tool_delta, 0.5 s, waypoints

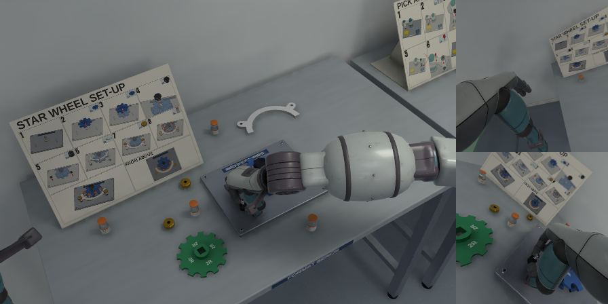R -10 935 688, 0 100 2, -65 -2 76, 6, tips 25 38 133, 27 73 135, 9 56 79. L -407 631 310, -1 100 0, 75 0 -66, 119, tips 22 14 152, 30 -130 154, 6 -130 154. Camera 946, -4 72 69, 100 6 0

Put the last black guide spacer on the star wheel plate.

R500500500500500500499t500500500i500500500m500500500 L500500500
